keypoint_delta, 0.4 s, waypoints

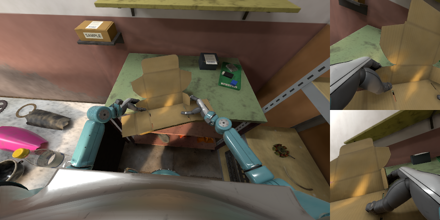R 116 524 368, -86 44 26, 15 -27 95, 79, tips 29 1 124, 21 95 125, 4 95 126. L -118 504 338, 83 56 6, 25 -28 -93, 20, tips 15 -37 124, 21 -74 126, 4 -69 126. Base. Head 4 57. Camera 1339, 0 84 54, 100 0 0

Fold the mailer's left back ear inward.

R499505499504506510503504500t468502497i500500500m500500500 L502500508497501500501498489t500495500i500502499m500502499 B500500500
